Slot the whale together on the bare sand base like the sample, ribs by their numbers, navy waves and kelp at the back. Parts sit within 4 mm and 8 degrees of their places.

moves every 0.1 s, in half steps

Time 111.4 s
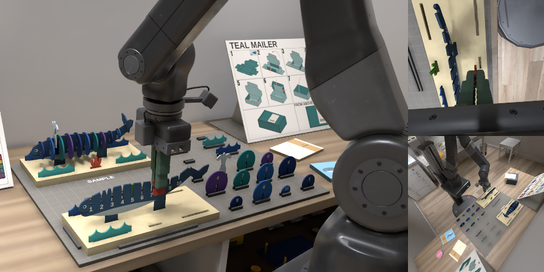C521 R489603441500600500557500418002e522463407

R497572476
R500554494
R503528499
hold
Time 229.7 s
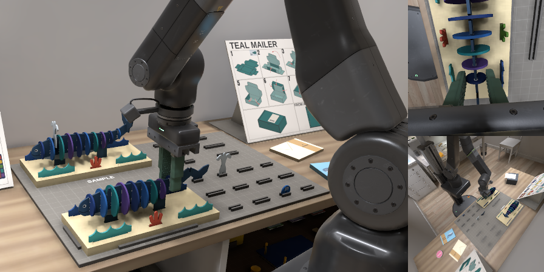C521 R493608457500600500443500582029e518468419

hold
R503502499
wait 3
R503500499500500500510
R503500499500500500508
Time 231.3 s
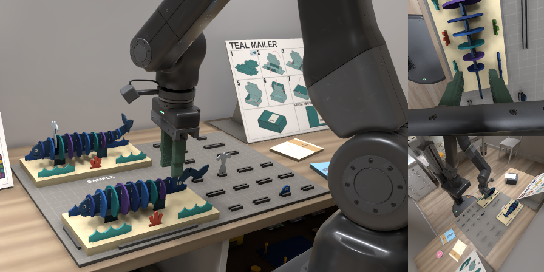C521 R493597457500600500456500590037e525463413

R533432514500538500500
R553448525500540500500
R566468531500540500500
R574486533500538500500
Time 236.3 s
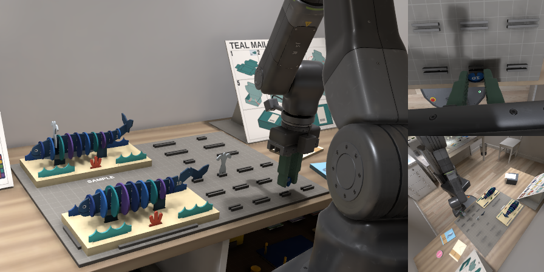C521 R556614487500600500578500563022e549473448

R499414497500466500500
R501406498500462500500
R497406495500460500500
R486410491500460500500
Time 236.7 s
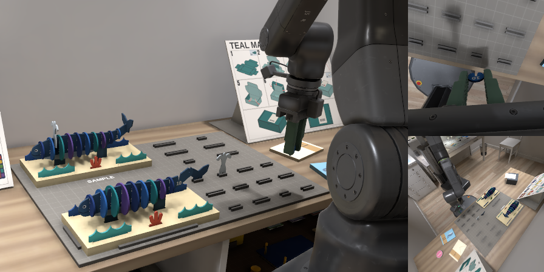C521 R556594486500600501557500582022e552463431

R471418485500462500500
R453432477500462500500
R435446467500460500500
R424464462498460499500
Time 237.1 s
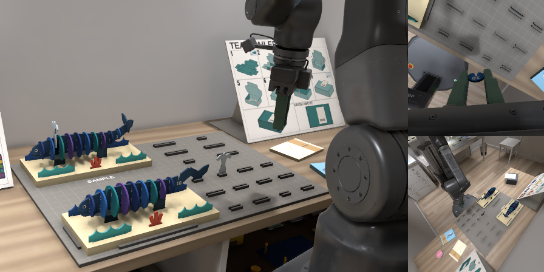C521 R544581481500600501530499595022e553458416

R420476461498462499500
R418486462499462502500
R416492460499460502500
R417498458499460502500
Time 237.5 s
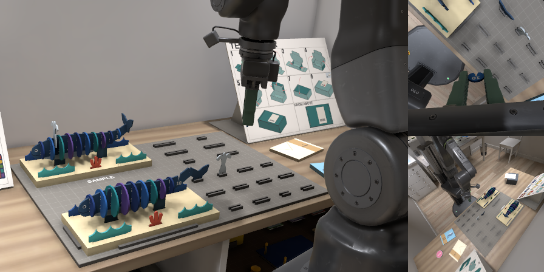C521 R527578473500600500502500600022e549456409

R417502458500462500500
R418508460500462500500
R418516460499460502500
R421528463499460502500
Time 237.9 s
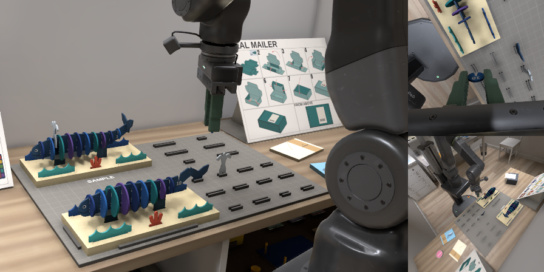C521 R509580465500600500473500596022e543457407

R427540465499462502500
R442558472499462502500
R460568479499464502500
R480564490500472500500
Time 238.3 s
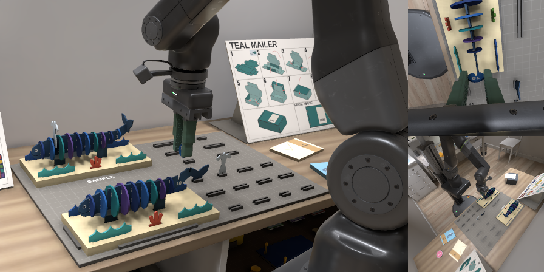C521 R497593459500600500448500585022e531461412

R493550496500482500500
R500528500
hold
hold
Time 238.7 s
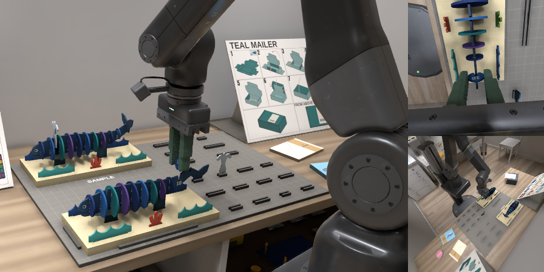C521 R497598459500600500443500582022e526464415

R503498499
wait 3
R503500499
hold
R502500501500498500500
R502498501
hold
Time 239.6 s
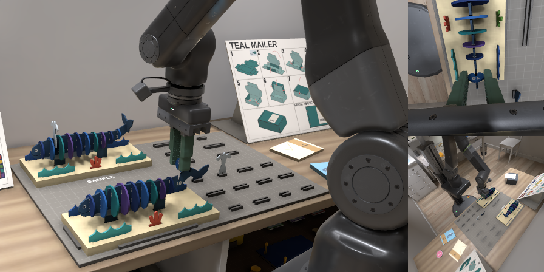C521 R497598460500600500443500582022e526464415

R503508499
R503524499
R503532499
R501530498
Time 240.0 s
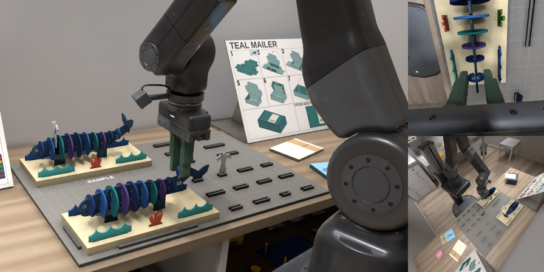C521 R497602460500600500443500582022e524466418

R501524498
R501518498
hold
hold
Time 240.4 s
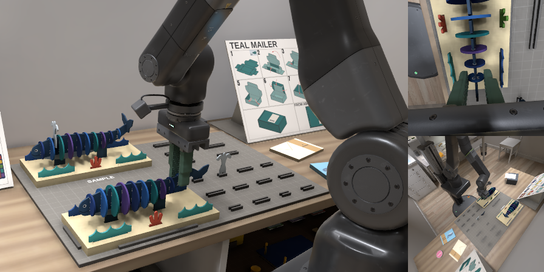C521 R497606459500600500443500582022e521467420

R502500501
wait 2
R501500498
R501500498500500500510
R501500498500500500509
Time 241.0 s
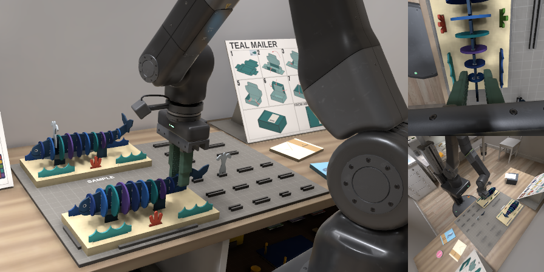C521 R497606460500600500443500582022e521467420

hold
hold
R503488499500502500500
R503470499500506500500
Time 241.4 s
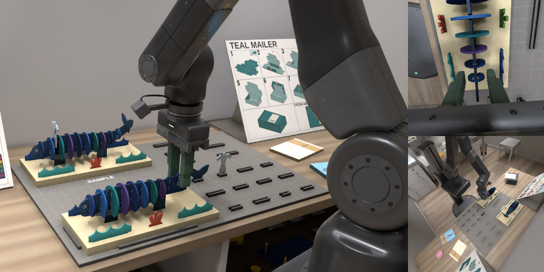C521 R497606459500600500443500582031e521467419

R502460501502514501500
R502464501502528501500
R502472501500536500500
R501476503500538500500
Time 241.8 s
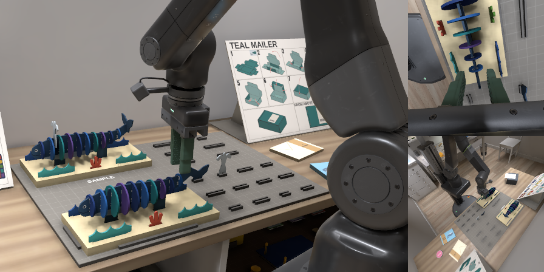C521 R497599460500600501459500591031e526464415

R501476504500538500500
R503476505499538502500
R504478508499538502484
R505478510500540500500
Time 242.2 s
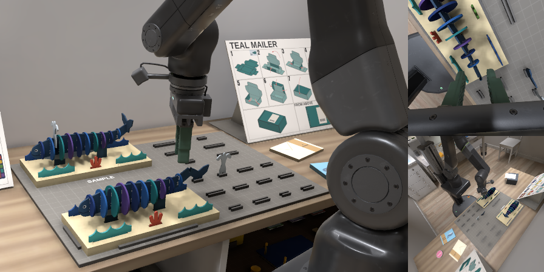C521 R498594461499600500486500599031e530462414

R504480514500540500500
R505482516500538500500
R507486519500538500500
R507488519500538500500
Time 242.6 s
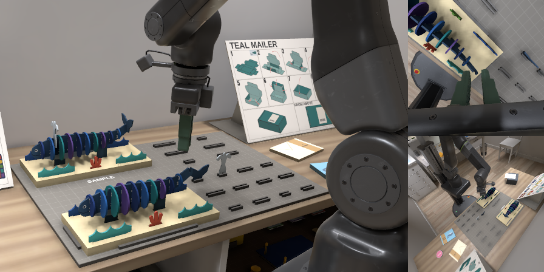C521 R499590465500600500515500599015e532461414

R506490521500538500500
R506494521500538500500
R508498521500538500500
R508498521500538500500
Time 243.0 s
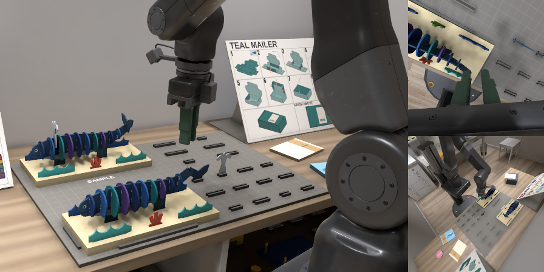C521 R500589469500600500543500590015e532462416

R507500523500538500500
R507502523500538500500
R508502521500538500500
R508504521500538500500
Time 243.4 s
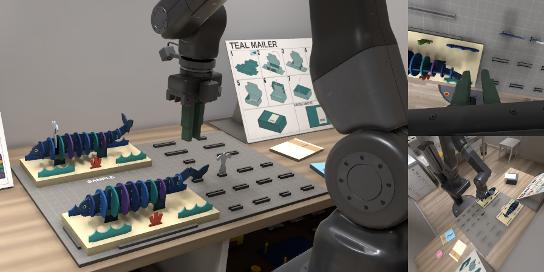C521 R502589474500600500566500575015e532463419

R506504521500538500500
R506506521500540500500
R506506521500540500500
R508506521500538500500
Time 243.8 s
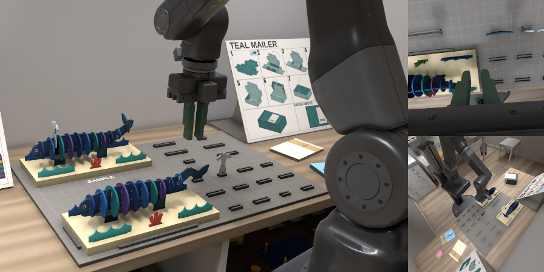C521 R503591479500600500585501552015e531464423

R508508521503538499500
R509508519503538499500
R507508519500538500500
R507510519499538502500
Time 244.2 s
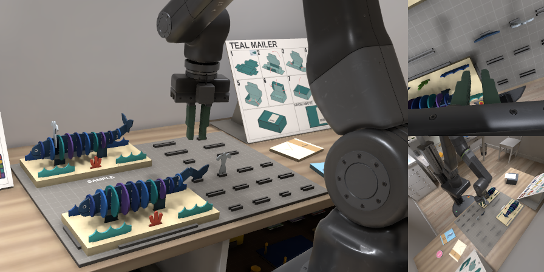C521 R504593484500600500597500526015e530466426

R507512519500538500500
R507512519500538500500
R505512518500538500500
R505512516502538501500
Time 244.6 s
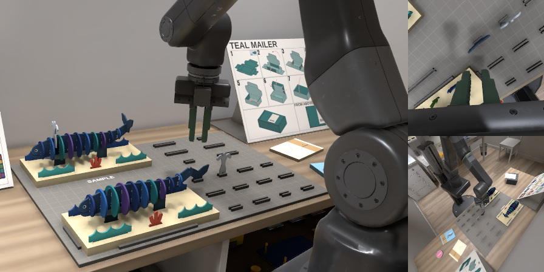C521 R505595488500600500600500498015e529469431

R506514514502538501500
R506516514500538500500
R504518514500538500500
R505518512500538500500
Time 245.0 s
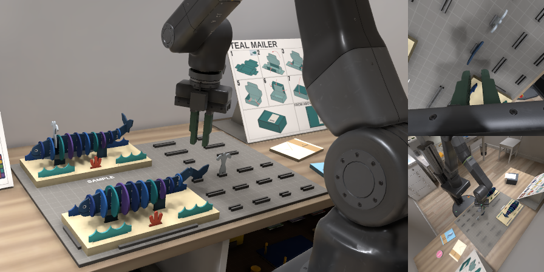C521 R506599492500600500595500470015e528471434

R505518510500540500500
R503518509500540500500
R503520509502538501500
R502522507502538501500
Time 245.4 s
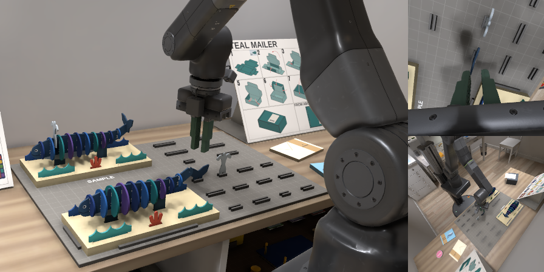C521 R507603494500600500582500443015e527474438

R503522503500538500500
R501522503500538500500
R501524503500534500500
R502524501500528500500
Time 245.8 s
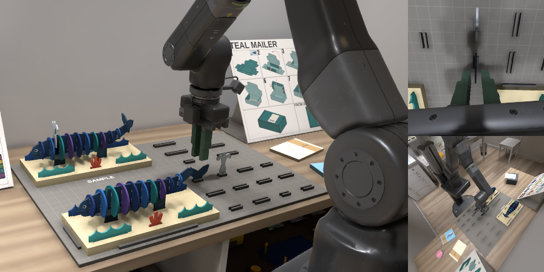C521 R507609496500600500564500423015e525477442

R503520499500518500500
R501510498500508500500
hold
hold
hold
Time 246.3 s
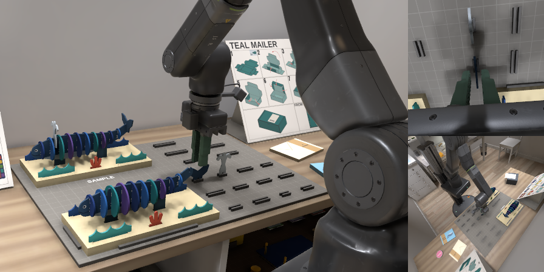C521 R507612496500600500557500418015e524478443

hold
R501510498
R501520498
R501524498
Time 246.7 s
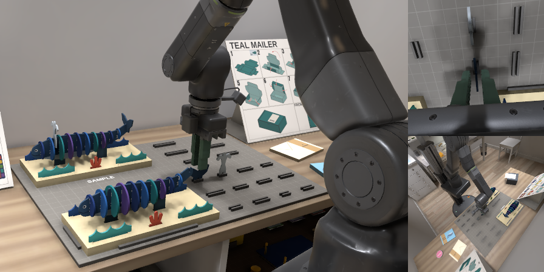C521 R507614496500600500557500418015e523479444

R501520498
R501512498
R501506498
hold
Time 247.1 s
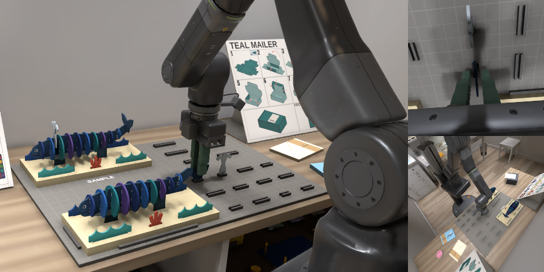C521 R507617496500600500557500418015e522481446

hold
R501498498500500500485
hold
R501500498
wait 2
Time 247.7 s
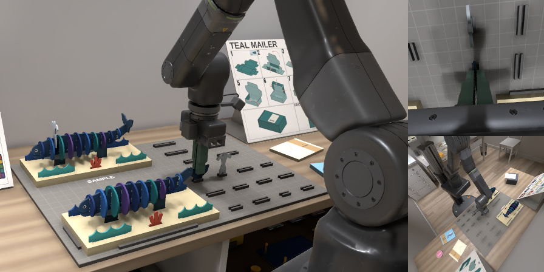C521 R507617496500600500557500418002e522481446

hold
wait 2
R501478498502498501500
R501456498502492501500
R501446496500480500500
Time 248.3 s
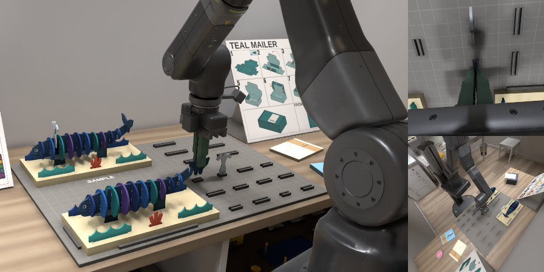C521 R507611495500600501561501421002e523479443

R500450494500468500500
R499452491500462500500
R498452487500460500500
R499454483500460500500
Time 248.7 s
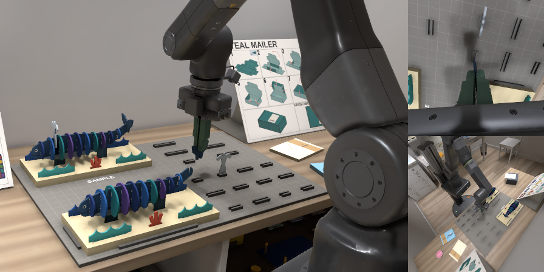C521 R507601493500600501580501441002e527473437

R498456479500462500500
R498460474500462500500
R496462472498460499500
R495466467500460500500
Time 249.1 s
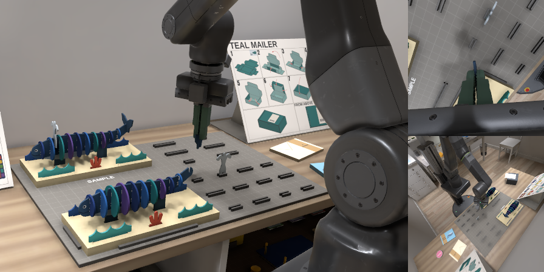C521 R506593488500600500594500466002e530468430

R496468465500462500500
R495470461500462500500
R494474458500460500500
R494476458500460500500
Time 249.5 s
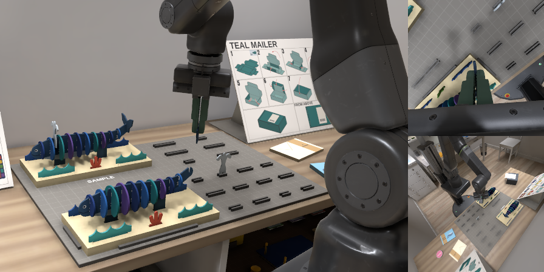C521 R505587480500600501600500495002e533463422

R496478457500462500500
R495482456500462500500
R493486454500462500500
R493494454498460499500
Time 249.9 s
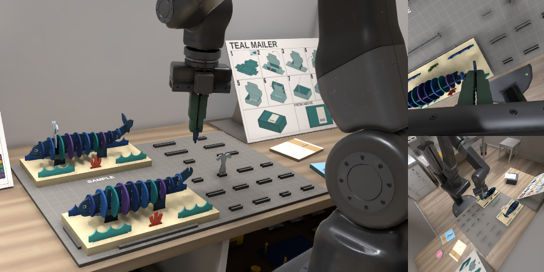C521 R503584471500600501597500524002e536460414

R495502455498460499500
R495516461500462500500
R497528470500462500500
R500536481500468500500
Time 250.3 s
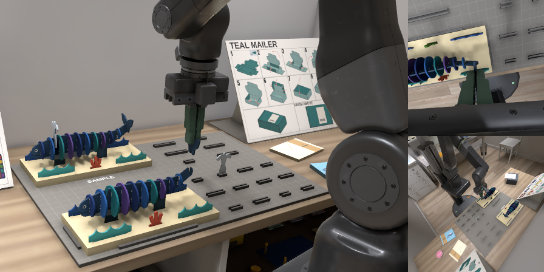C521 R502588463500600500586500550002e535460412

R499536491500476500500
R499522496500488500500
R501506498
hold
